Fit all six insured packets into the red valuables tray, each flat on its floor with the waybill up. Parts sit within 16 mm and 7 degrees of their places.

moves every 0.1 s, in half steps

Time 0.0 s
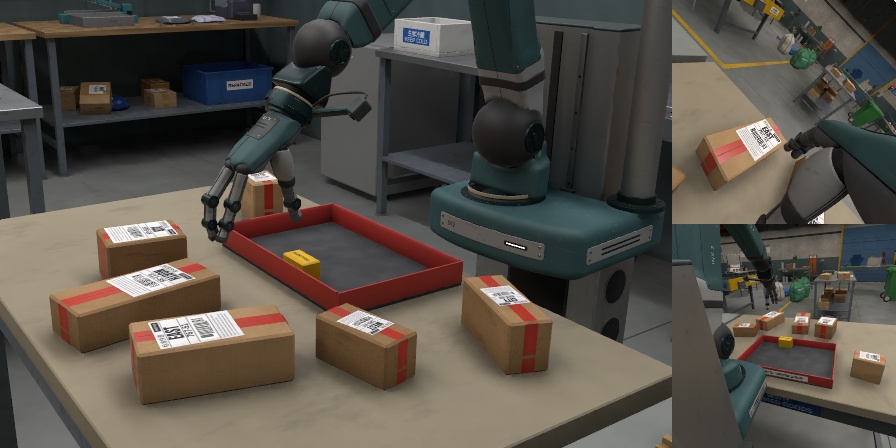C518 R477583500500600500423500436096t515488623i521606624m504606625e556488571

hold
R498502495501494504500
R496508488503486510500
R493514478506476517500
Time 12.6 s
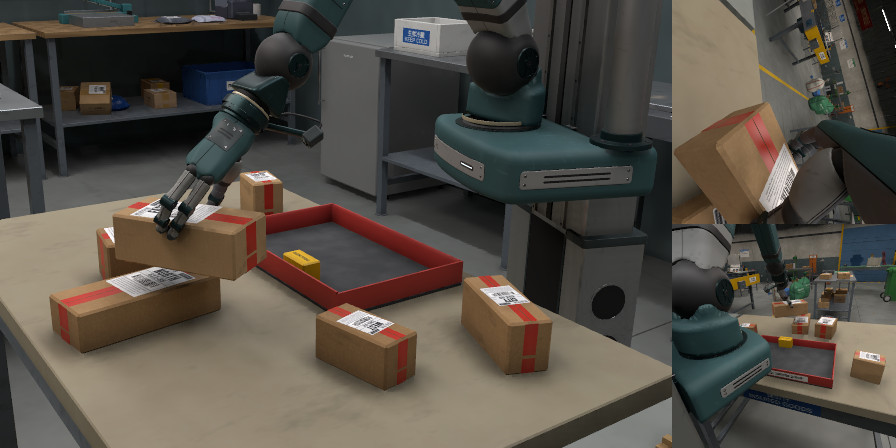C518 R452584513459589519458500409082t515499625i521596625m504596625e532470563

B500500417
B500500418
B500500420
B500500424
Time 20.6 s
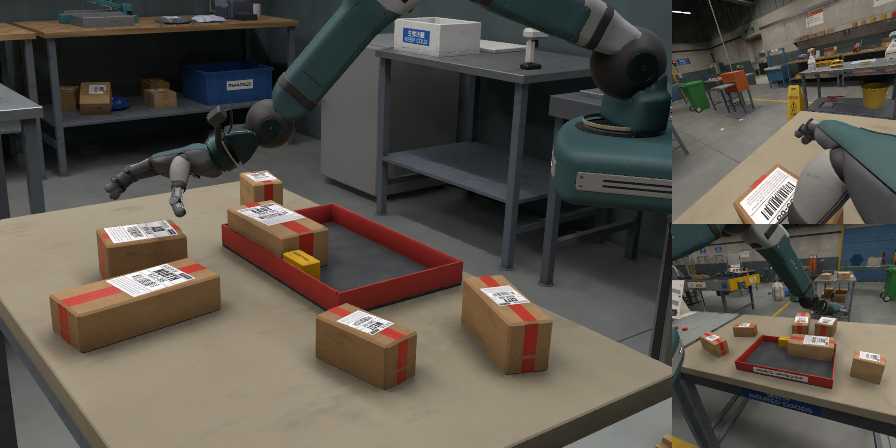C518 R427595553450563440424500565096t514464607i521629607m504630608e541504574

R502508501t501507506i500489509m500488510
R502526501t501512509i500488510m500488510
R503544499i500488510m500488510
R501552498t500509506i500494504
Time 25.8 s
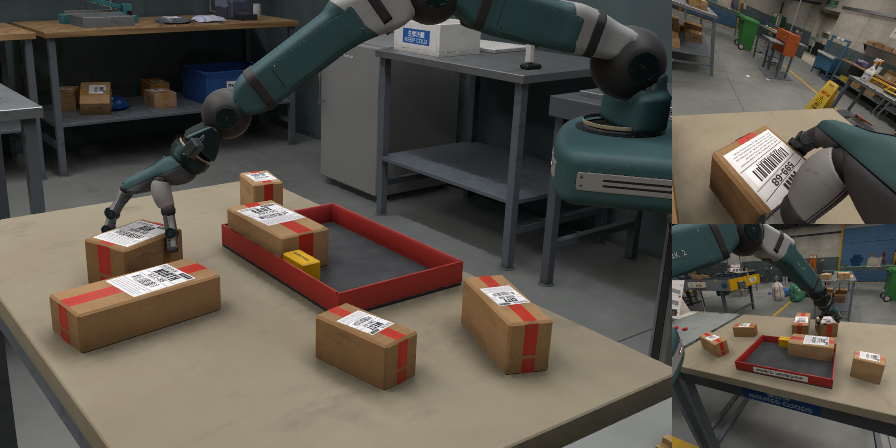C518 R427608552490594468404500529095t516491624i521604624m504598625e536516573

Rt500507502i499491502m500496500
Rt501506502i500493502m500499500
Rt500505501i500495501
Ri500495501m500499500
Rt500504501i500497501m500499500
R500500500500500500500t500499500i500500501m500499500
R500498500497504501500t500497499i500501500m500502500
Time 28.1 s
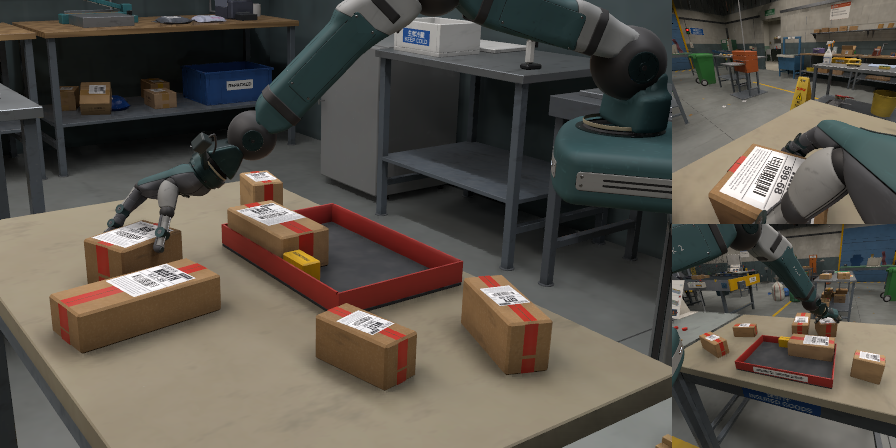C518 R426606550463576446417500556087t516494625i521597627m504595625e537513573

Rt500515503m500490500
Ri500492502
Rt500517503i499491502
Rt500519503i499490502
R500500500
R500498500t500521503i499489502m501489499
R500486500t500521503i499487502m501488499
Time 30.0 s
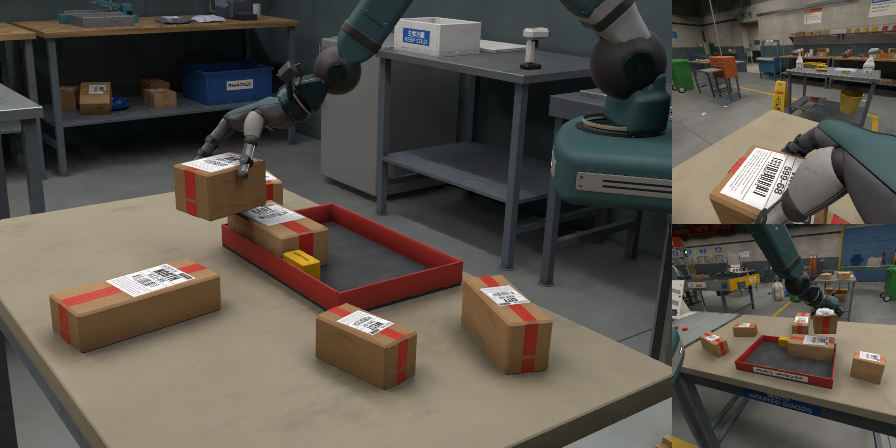C518 R459583574456575450425501567086t516495625i521596627m504595625e561478582

R596502565500514500500
R597504565499514497500
R597504565499516497500
R592502563500516500500
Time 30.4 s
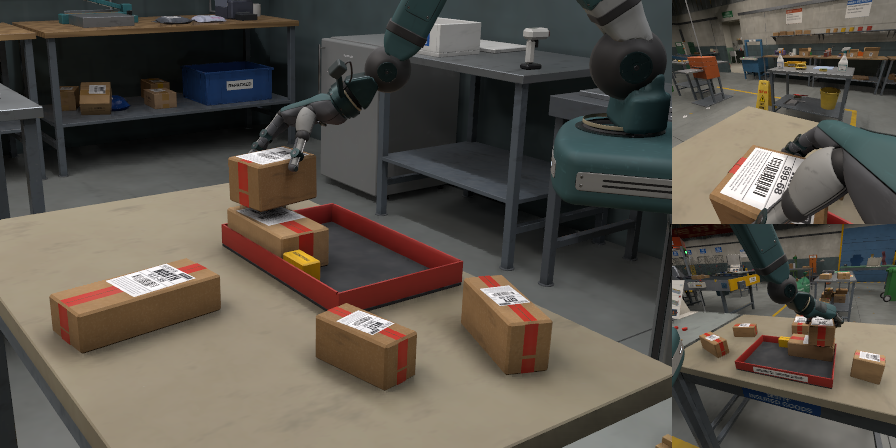C518 R479584588451575455433501574086t516495625i521596627m504595625e571471587

R583502558500514500500
R569502549501512498500t500521503m501488500
R553502536501510498500
R533502525500508500500
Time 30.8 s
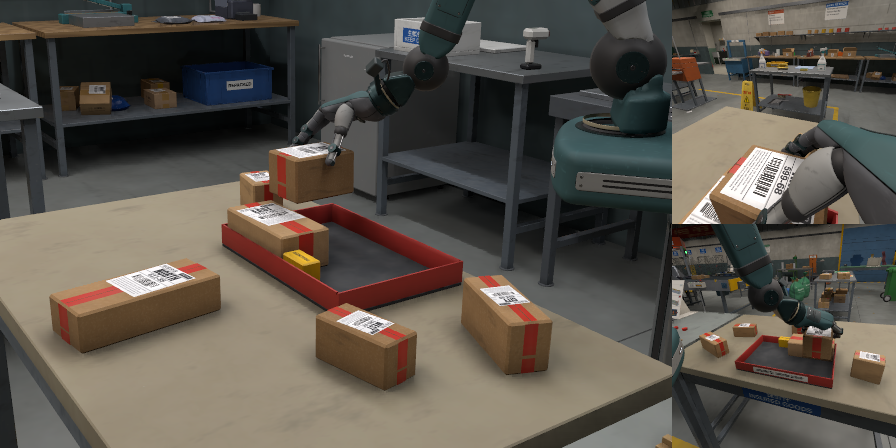C518 R493584598448575460440501580086t515494625i521596627m504595626e577467590

R515500512
hold
hold
R501508503
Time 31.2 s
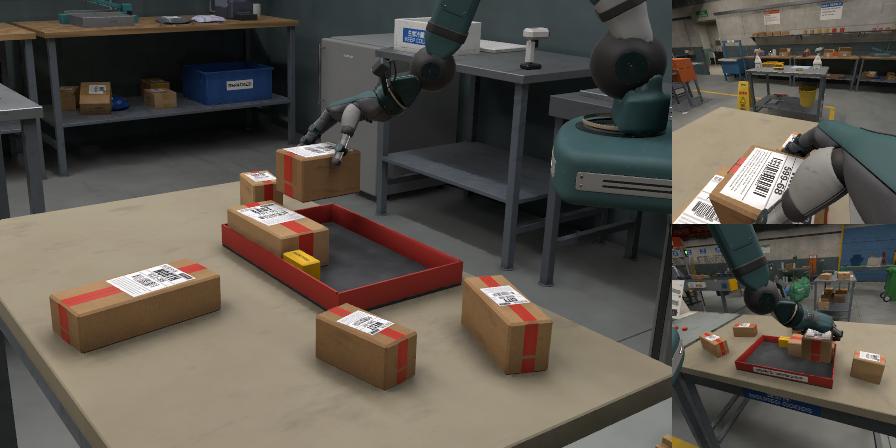C518 R495584599447575460441501581086t515494625i521596627m504595626e578467591

R502520505501500503500
R501530504
R501534503
R502542501
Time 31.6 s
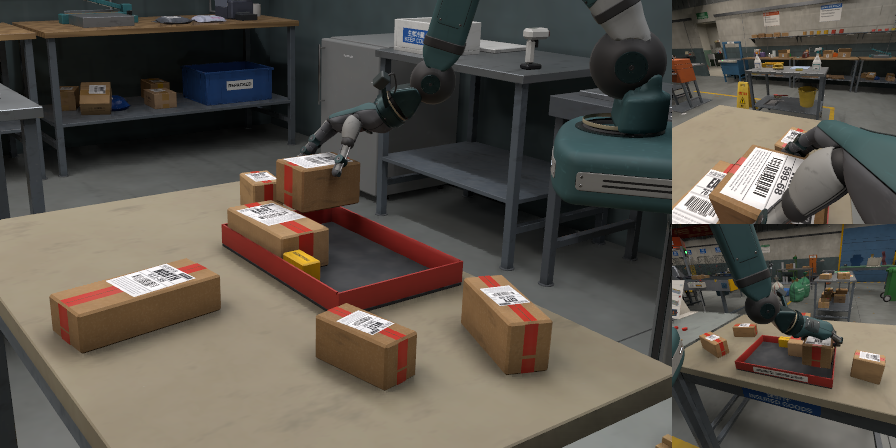C518 R495590600446575461441500581086t515494625i521596627m504595626e572470592

R500550500t502521503
R497554503
R497550508502500501500
R499538508
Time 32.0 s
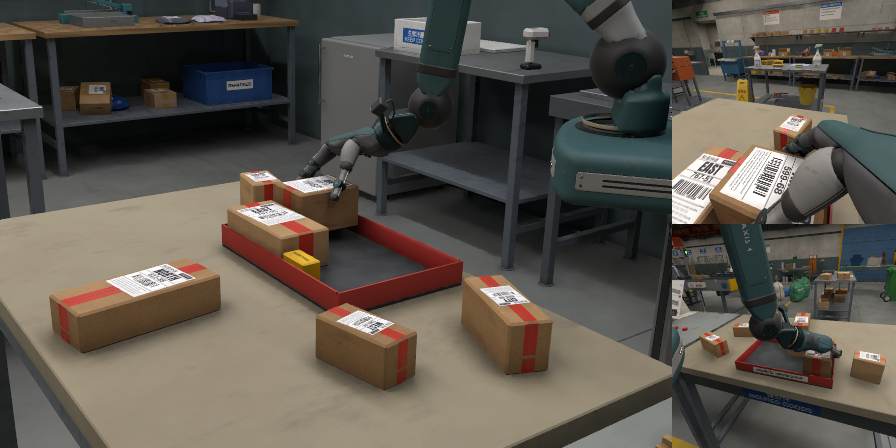C518 R495601601446575461441499581086t516495625i521596627m504595626e562478595

R499526504
R499514502
hold
hold
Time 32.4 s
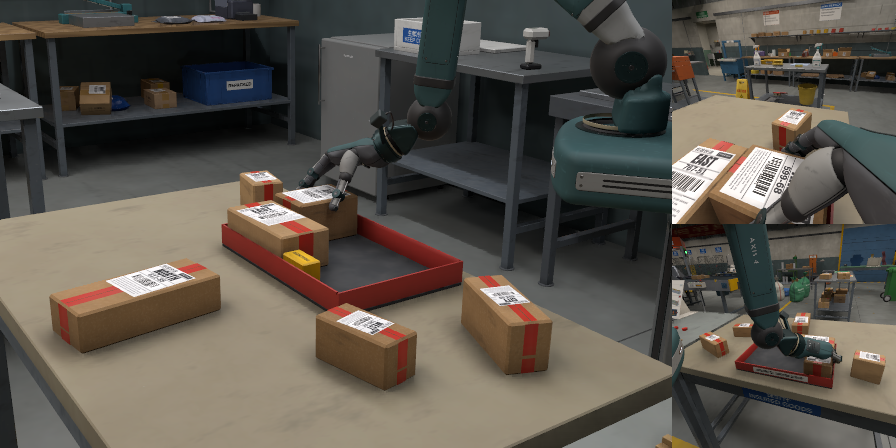C518 R495605601446575462442499581087t517494625i521597627m504595626e559482596

hold
Rt500510502i500494501m500494500
Rt500499500i500499500m500499500
R500498500t500498500i500502500m500502500
R499494502t500497499i500504499m500504500
R501476503t500492496i500511495m500515497
R499458497t499488494i500512494m500516496
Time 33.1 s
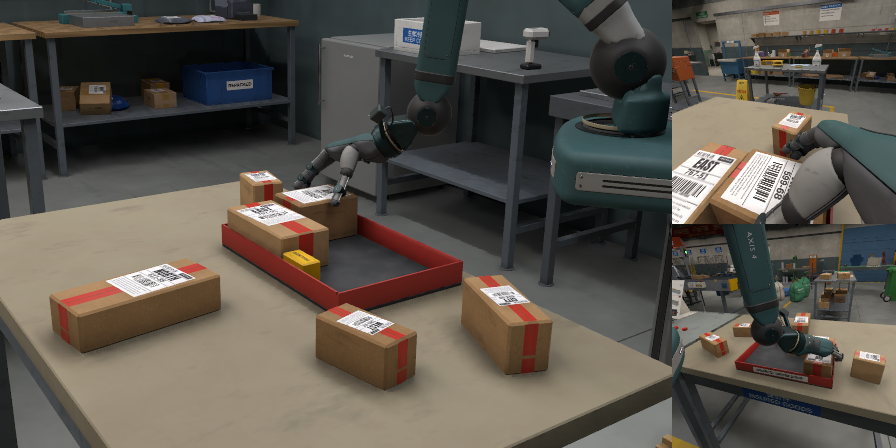C518 R494602601446575462442499581096t517489623i521603624m504604625e560480595

R484452475499494502500t498492496i500509496m500511497
R462454448497488501500t499497499
R440470419497482503500
R428486399496478505500t499501500
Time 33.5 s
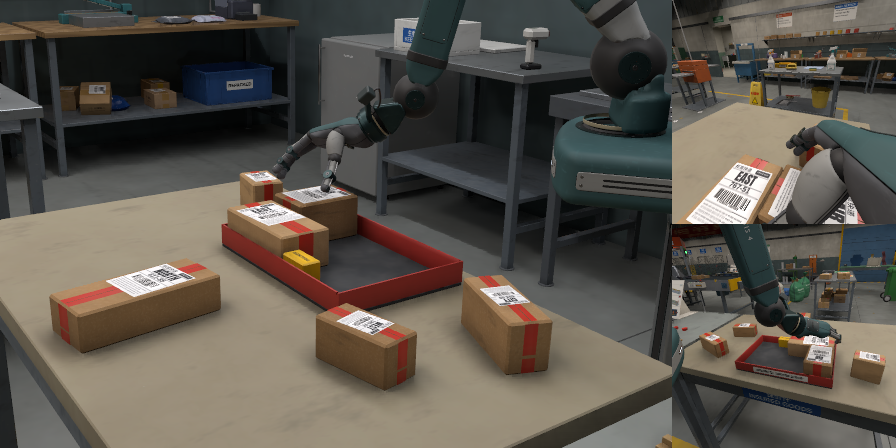C518 R486594588448573455434499575096t516483621i521610621m504612623e565475589

R421498390496478505500t500501500
R420500386494478504500
R423500385494480504500
R422500386494482504500
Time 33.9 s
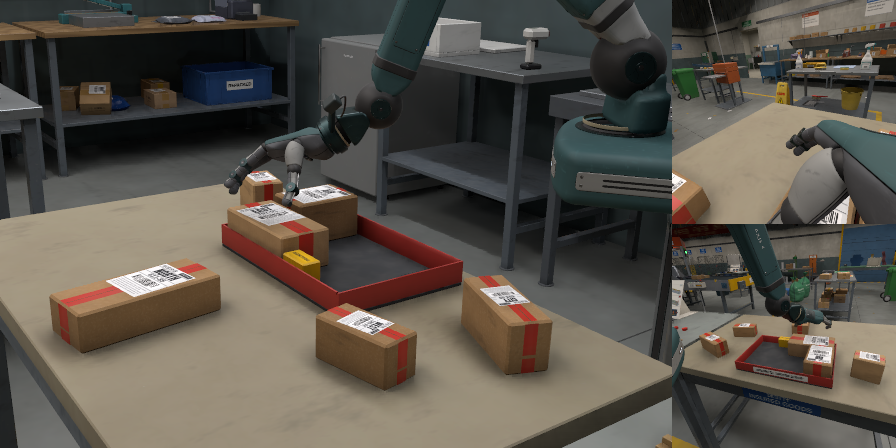C518 R469593565454570446424499564096t516484620i521610621m504612623e559480580

R420500386494482504500
R420502386494484504500
R422502386494486504500
R422500386494486504500
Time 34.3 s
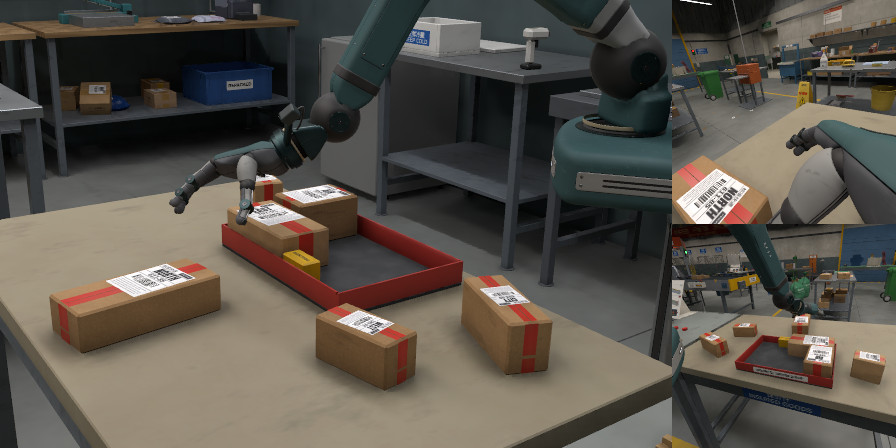C518 R453594541459567438417500555096t516484620i521610621m504612623e552489570

R423502389494488504500
R425504396494490504500
R436512408494492504500
R446520425495494502500
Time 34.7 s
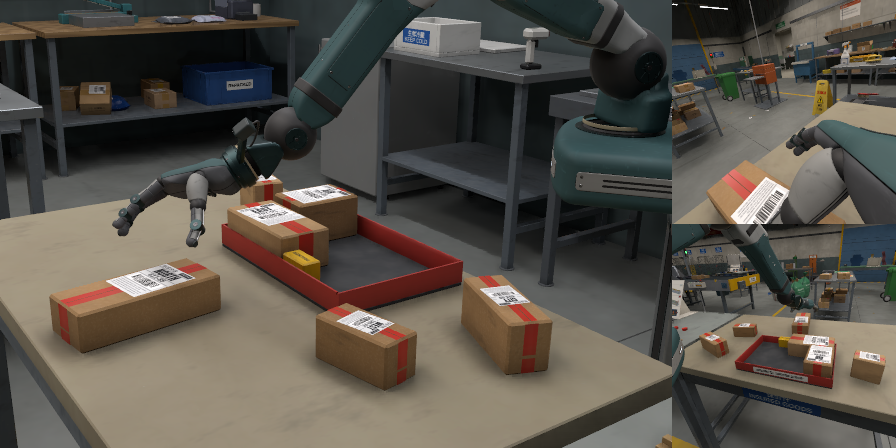C518 R439595519462564432413500549096t516484620i521610621m504612623e545501562

R463530448497496501500
R480532473499498502500
R493522491
R498508499
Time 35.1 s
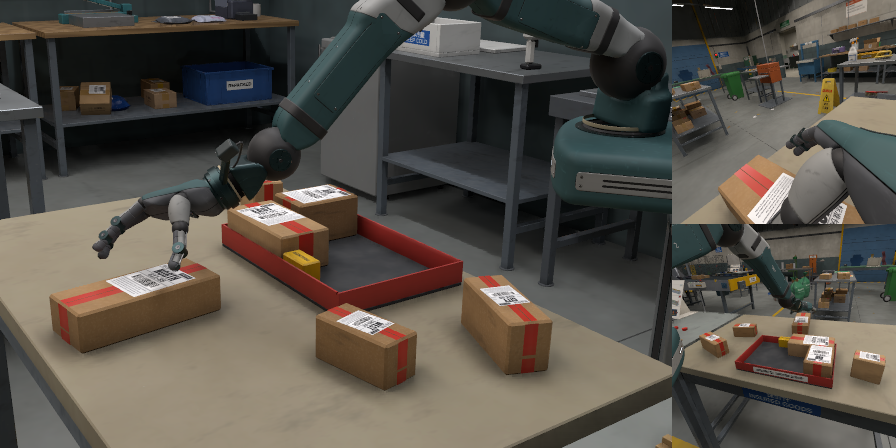C518 R435600514463563431412500547096t516484620i521610621m504612623e542509558

hold
hold
hold
R499518502
R499536502
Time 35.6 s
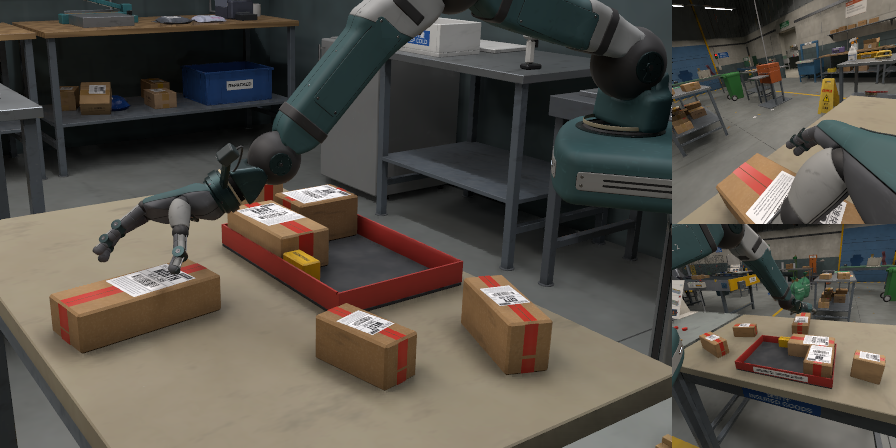C518 R435602514463563431412500547096t516484620i521610621m504612623e541511558

R500550500
R502552501
R502544501
R499532502
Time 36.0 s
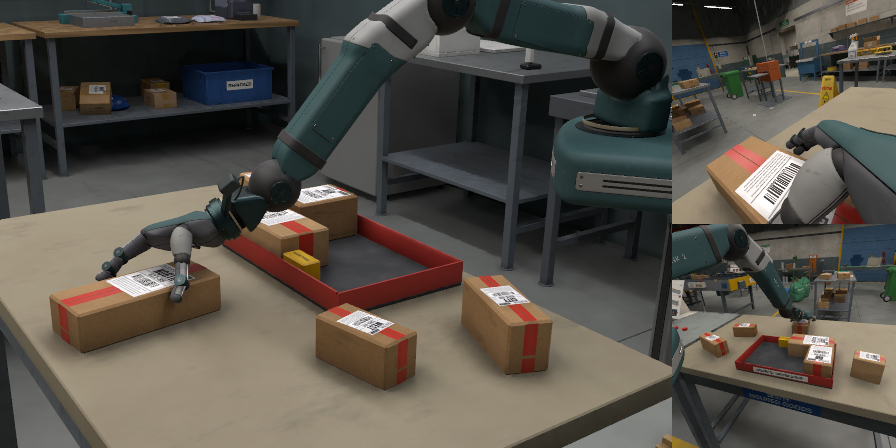C518 R435612514463563431412500547096t516483620i521610621m504612623e539518557

R500518500
R502510501500500500500t498500500
R499506502t496500500
Rt495501500
Rt496500500i500496503m501495503
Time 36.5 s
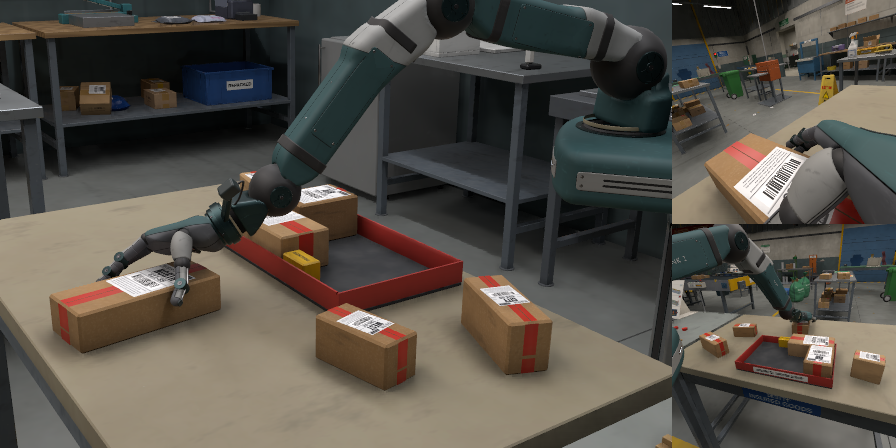C518 R435613514463563431412500547096t518482620i521610621m504612623e539519557

hold
R499504502i500495502m500495502
Rt497503501i500499500m500499500
Rt497507503i500498501m500499500
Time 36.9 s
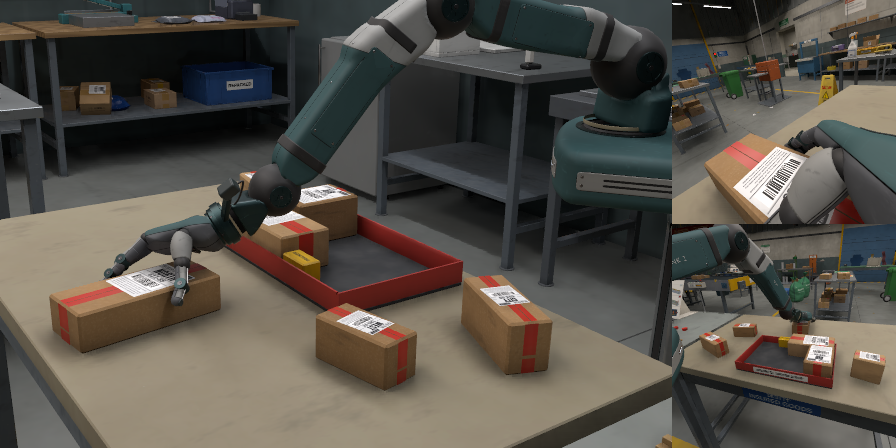C518 R435613514463563431412500547096t518481620i521605624m504606625e538519557

R498504499510496497500t497514504i500495502m500497500
R496502499521490490500t497520505i500489503m500494501
R495500496531482486500
R496498494540476485500t497517504i500486504m500494501
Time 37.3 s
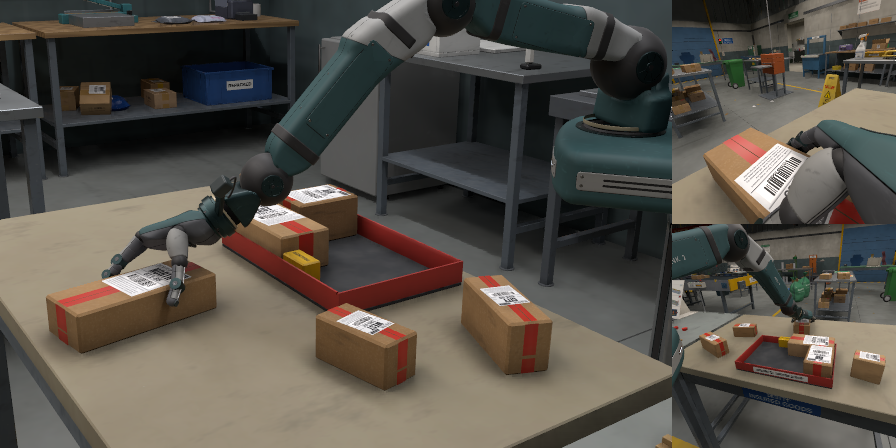C518 R434613514472573438409501542096t519489623i521606624m504603626e539518557

R496496492542470485500i500484505
R496496492541468487500t498508502i500489503m500498500
R496498492535470491500t498504501i500492503m500502500
R498500493527474495500t498502501i500495502
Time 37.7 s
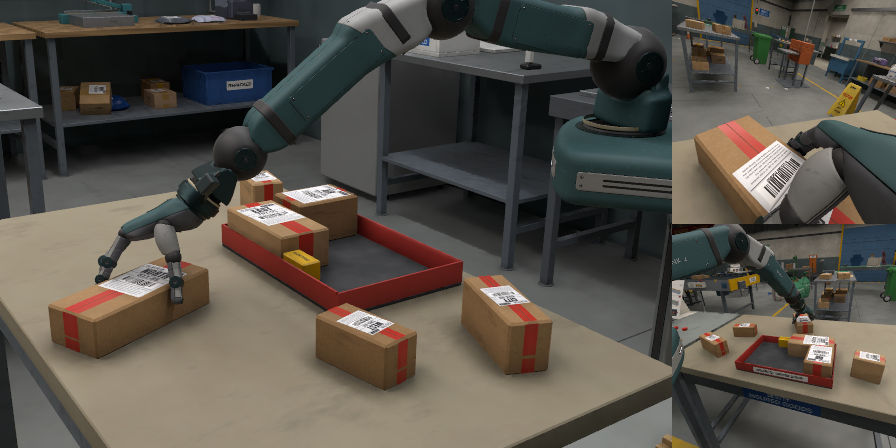C518 R434613514491590457402500521096t518489623i521604624m504600626e538520557

R499500496516484497500t498501500i500497501m500503500
Rt498500500i500496501m500503500
Ri500497501
Rt498501500i500499500
hold
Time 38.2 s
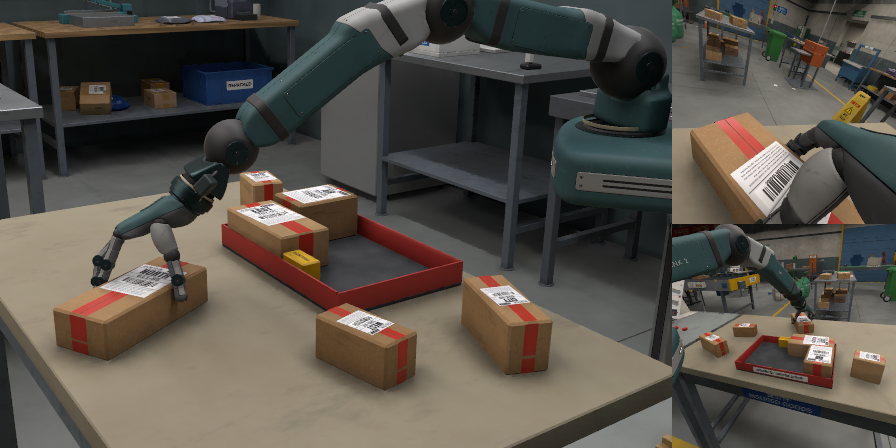C518 R434613514495593463401500515096t518485622i521604625m504604626e538521556

R501502496m500501499
Rt498505501i500497501m500499499
R501502496493506502500t498511503i500493502m500497500
R501502496485512505500t499518504i500489503m500494501
R503500497478518507500i500488503
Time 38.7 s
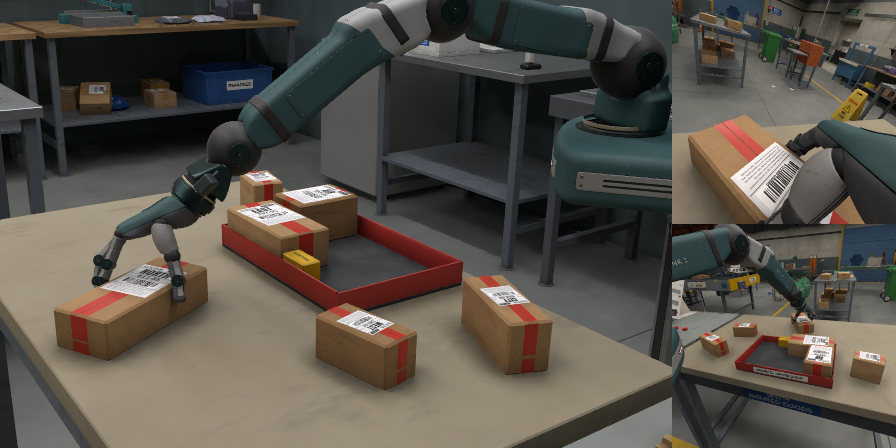C518 R434613513492591459402499519096t516488622i521602625m504602626e538520556

R503498499473522509500t501518504m500495500
R500498500469524510500t502513503i499491502m500499500
R499498502468524512500t502508502i499495501m500501499
R499498502471520511500t503504502i499498501m500503500
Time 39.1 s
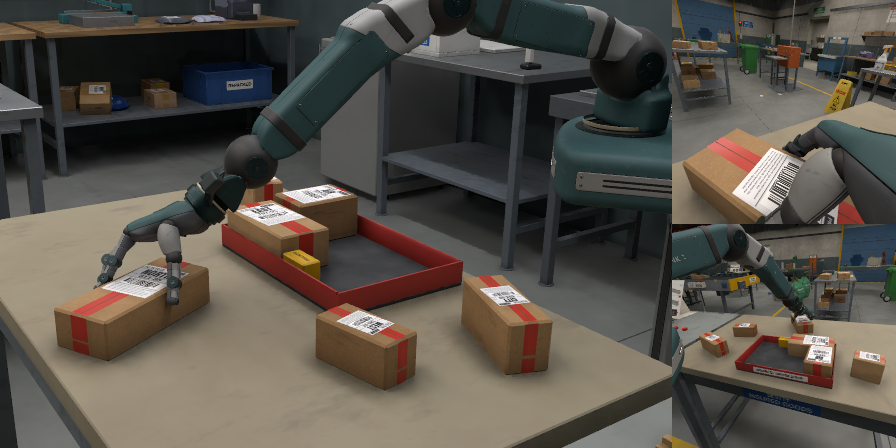C518 R434612512479580444406499534093t516491623i521599626m504598626e539518556

R499500502476516506500t502501501i499501500m500504500
R499500502486510503500t501500500i499503499
R499500504t499499500i499503499m500503500
Rt499501500i500501500m500501500
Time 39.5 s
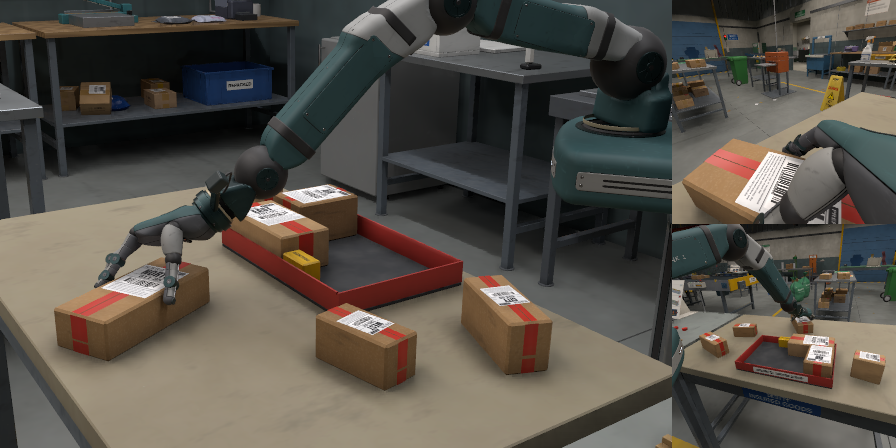C518 R434612512472573437409500541096t518490624i520600626m504602626e539518556

hold
Rt497505501i501499500m500497499
Rt497501500i501503499m500501499
Rt497503501i501497500m500496500
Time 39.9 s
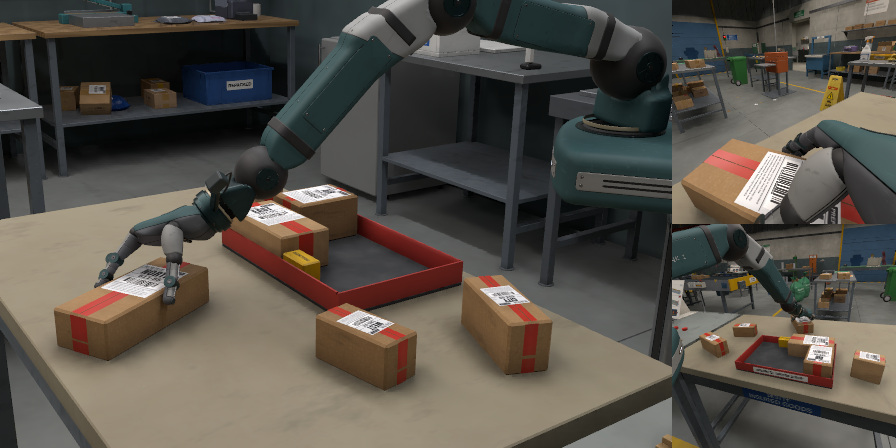C518 R434612512472573437409500541095t517491624i521600626m504601625e539518557

R505500498m500495500
Rt499503501i500495500
R503500499499500502500t499502501i500497500m500495500
Ri500501500m500499500
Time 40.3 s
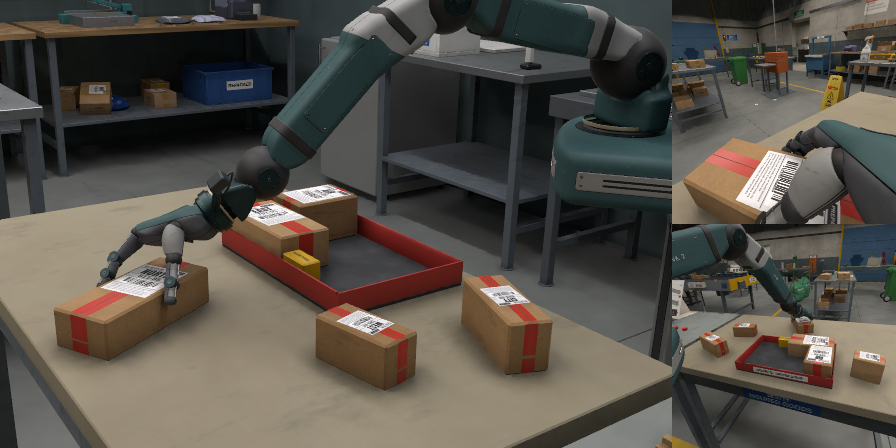C518 R434612512472572437409500541091t516491624i521598625m504597625e539517556

Rt499511502i500495501m500497500
R501500498500500500500t500521504i499489502m500494500
R500500500t500526503i499483502m500491500
hold
R500498500t499523502i500483502m500490500
R503488497
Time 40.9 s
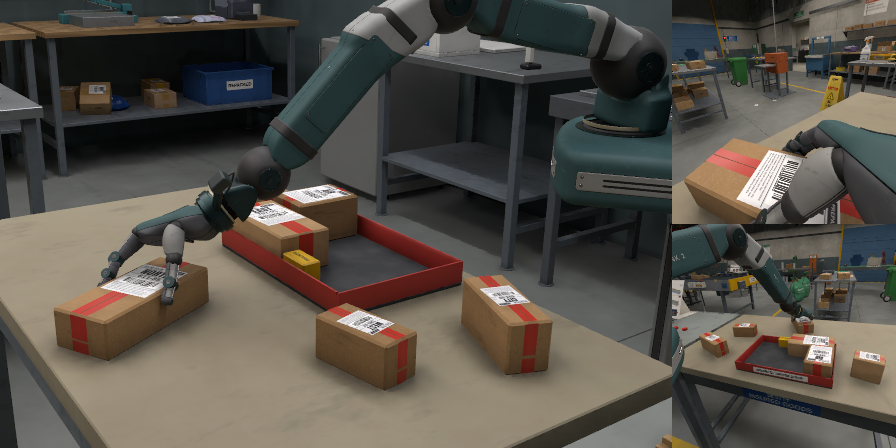C518 R435611512472572437409500541086t516497625i521598626m504597625e539517556

R509470488500498500500m500489500
R520452473500496500500t501521502
R538442459500492500500
R550440444500488500500
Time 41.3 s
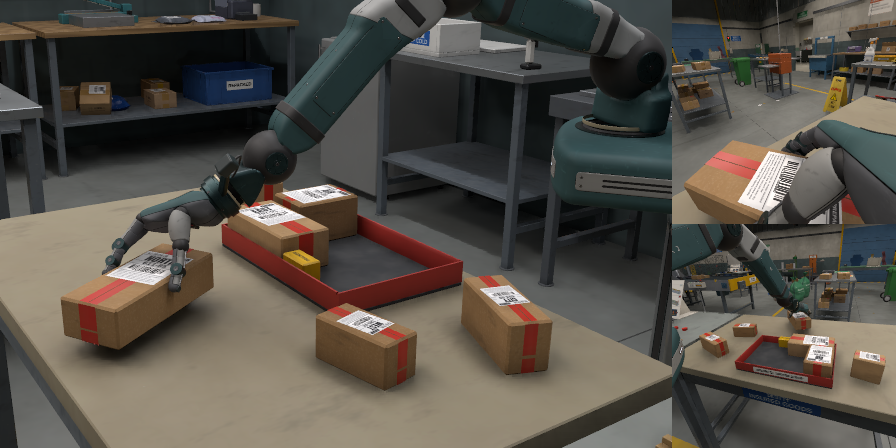C518 R439604507474572436408500538085t513496625i521597626m504597625e543510555

R559440432500486500500
R562444429500486500500t504522502
R558450434500486500500
R548458445500490500500
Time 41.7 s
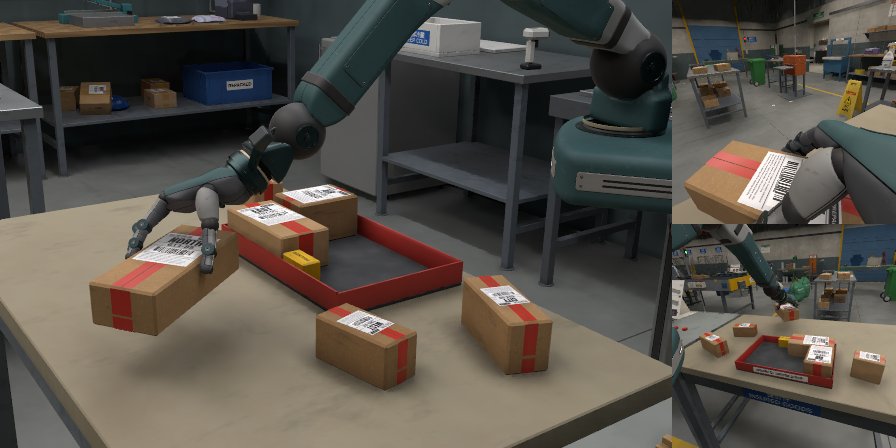C518 R451592494480573434404500529085t515497625i521597626m504597625e550499551

R537468458500492500500
R523480472501494498500
R511490487
hold
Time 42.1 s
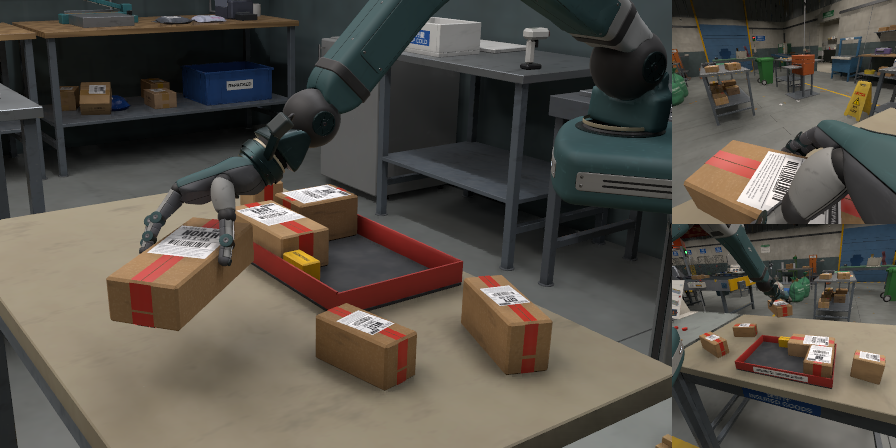C518 R456588488483573434403500525085t516497625i521597626m504596625e554495549

hold
hold
B495500495
B487500486
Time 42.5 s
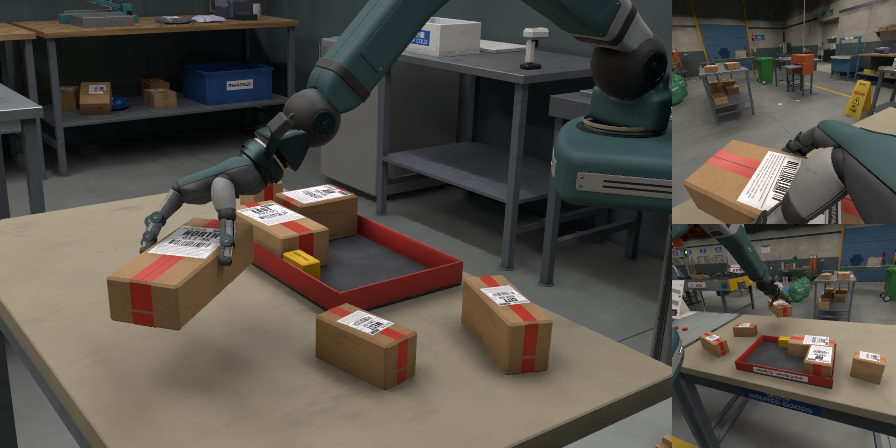C518 R456589489483573434403501526085t516497625i521597626m504596625e554495549

B477501474
R504494501499500502500 B468501464
R501496504 B459502456
B452502448
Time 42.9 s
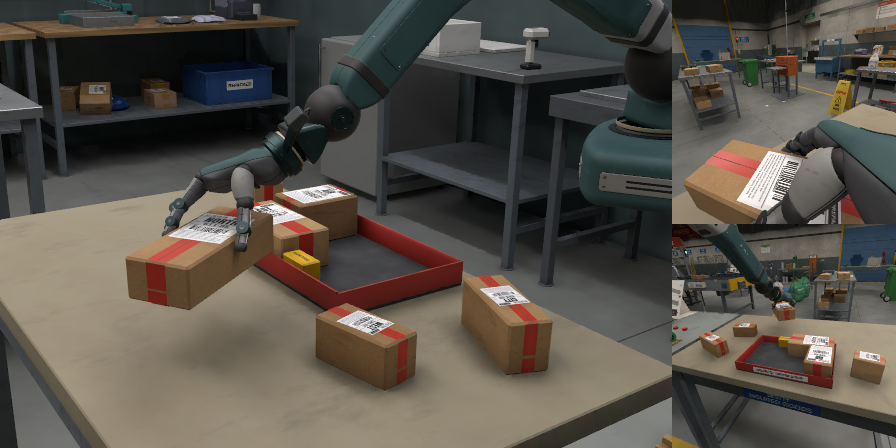C518 R461588504475573436407500537085t516497625i521597626m504596625e564495552

B445503440
R504496501 B439504433
R503496503 B434504428
B431505426
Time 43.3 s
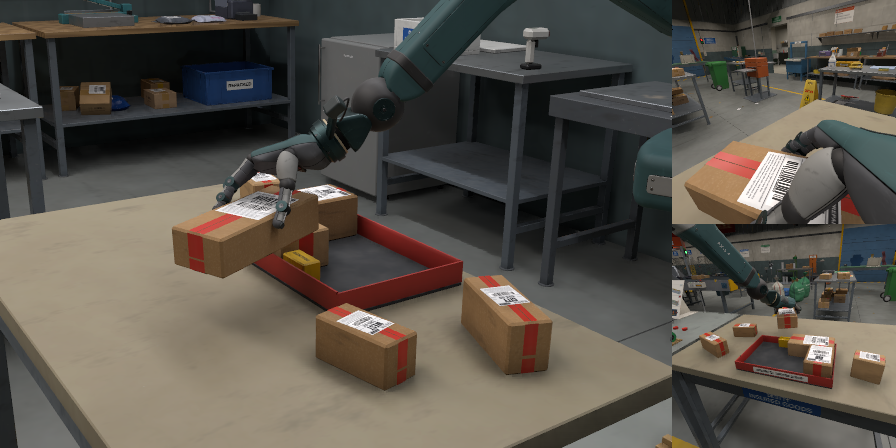C518 R474588529462573443416500555085t516497625i521597626m504596625e583495556

B429505423
R501498503t501521502i499483501 B429505423
B430505425
B432505425
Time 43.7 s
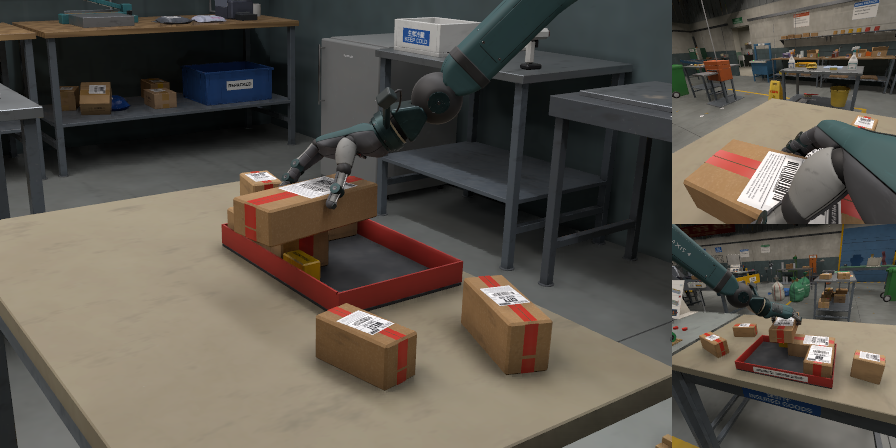C518 R495588553450573453431500573085t515496625i520596626m503596625e607495555

R500498500 B435505429
B439504435
B446503443
R500498500 B453503449
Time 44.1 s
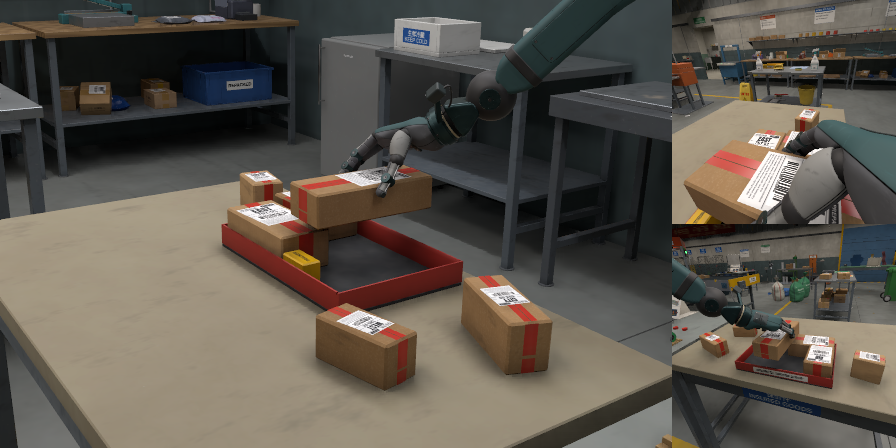C518 R515588569442573463446500584085t515496625i520596626m503596625e626495549

B461502457
R499498502 B469502467
R499498497 B478501478
B487501488
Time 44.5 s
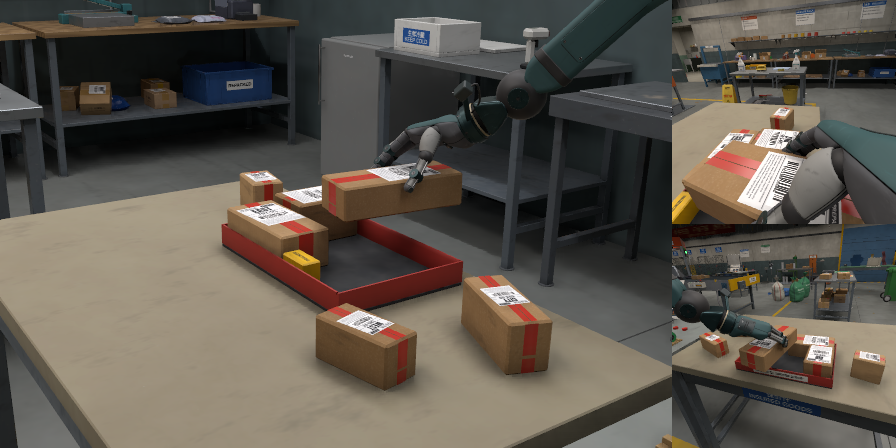C518 R526588575439573468454500589085t515496625i520596626m503596625e636495545

R501498498
R500498500
hold
hold
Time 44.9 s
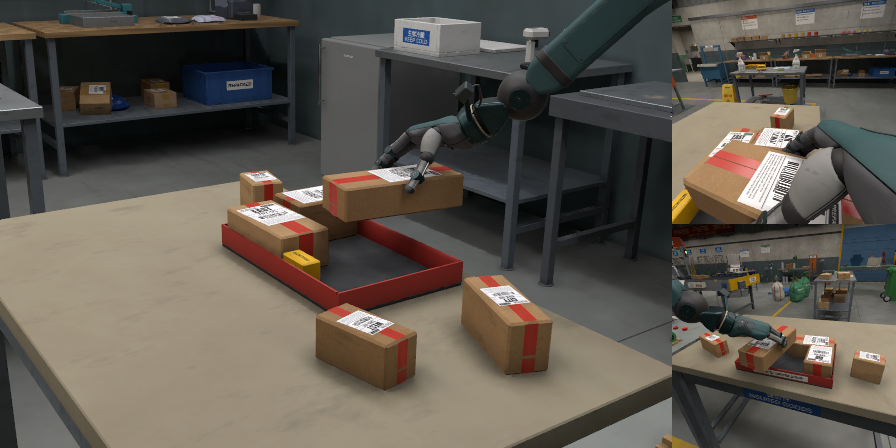C518 R526588574439573468454500589085t515496625i520596626m503596625e637495544

hold
hold
hold
hold
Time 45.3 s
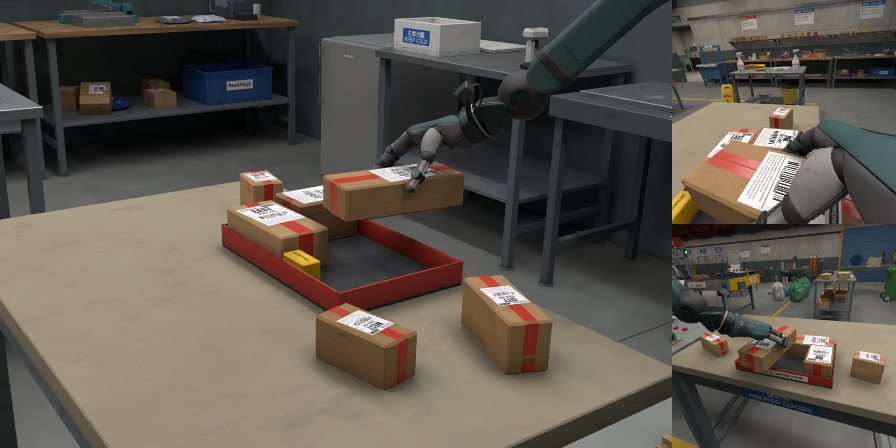C518 R526588575439573468454500589085t515496625i520596626m503596625e637495544

hold
R500494483500498500500 B500500500
R497492463500494500500
R492492440499492502500
R488496423499488502500
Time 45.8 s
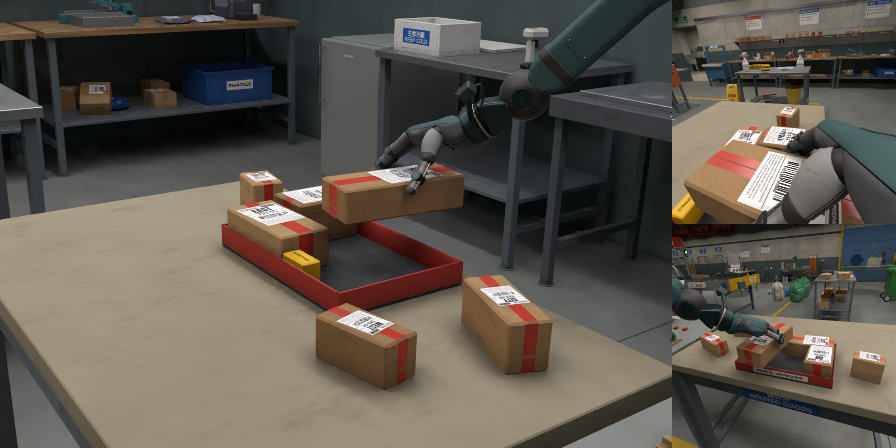C518 R525588568440572466451500587085t515496625i520596626m503596625e637494541

R485500412499486502500
R485504407499486502500
R488512417499488502500
R491522433499490502500
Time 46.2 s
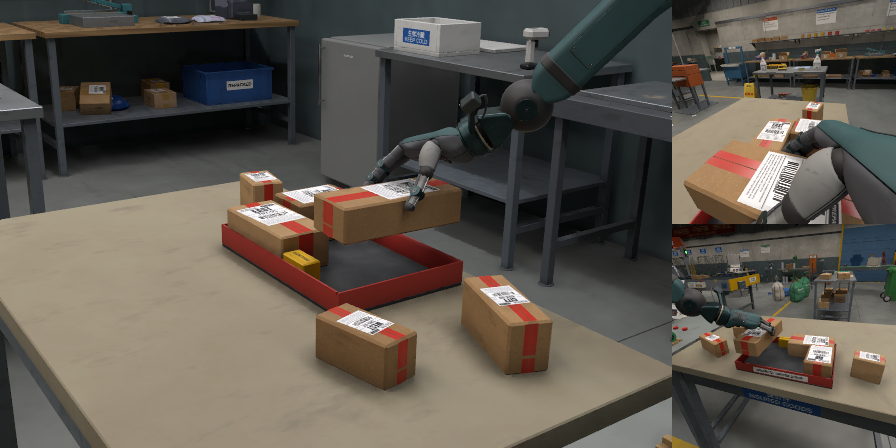C518 R522589550443572460443500582085t515496625i520596626m503596625e635495535

R494530457499494502500
R497530478
R500516489500498500500
hold
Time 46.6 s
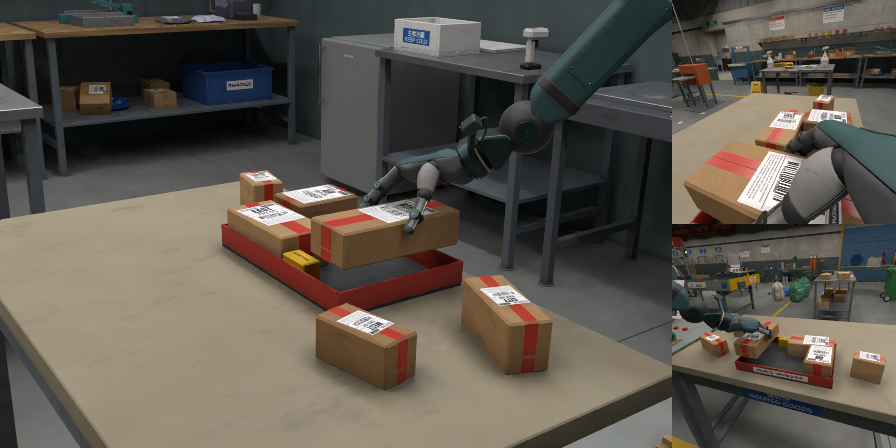C518 R521595544444571458440499580085t515496625i520596626m503596625e632498533

R503496499t501520502
hold
hold
hold
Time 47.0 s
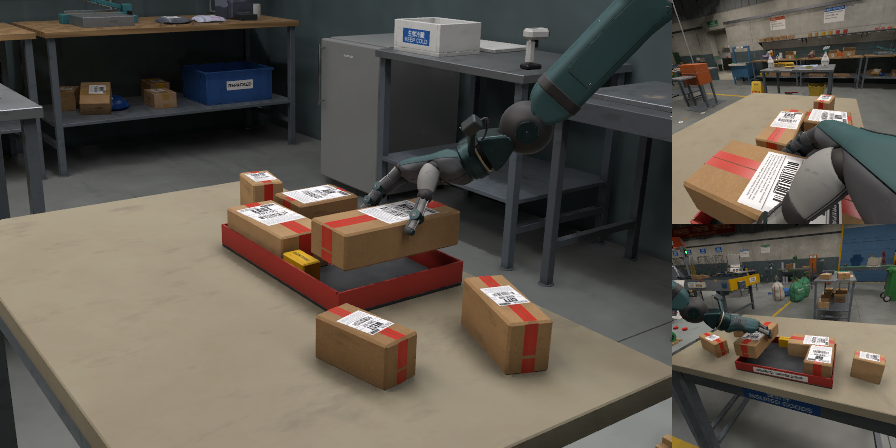C518 R521595543444571458440499580085t515496625i520596626m503596625e632498533

R496508499
R491518497
R492528497
R498532499500500500500
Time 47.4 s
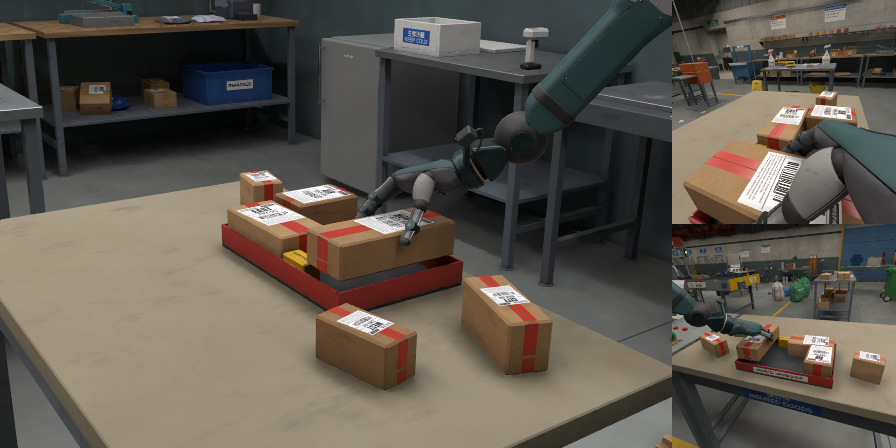C518 R520600543444571458440500580085t515496625i520596626m503596625e630501533

R503540499
R503544499
R503540499
R503528499
